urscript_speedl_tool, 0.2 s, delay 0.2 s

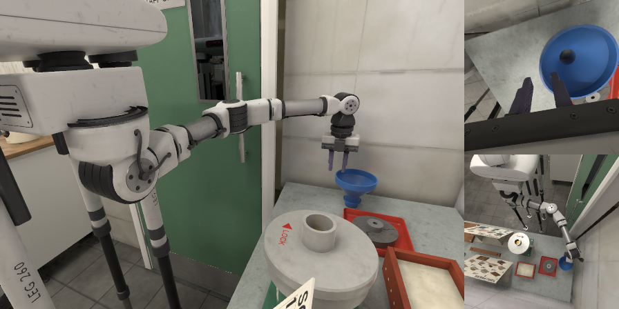R 349 373 742, 0 100 -1, 90 -1 -44, 30. Base. Camera 513, -2 38 93, 100 5 0

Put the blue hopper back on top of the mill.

speedl(in_tool([0.000, 0.002, 0.057, 0.00, 0.00, 0.00]), a=5)
rq_move(229)
set_base([0.000, 0.000, 0.00])
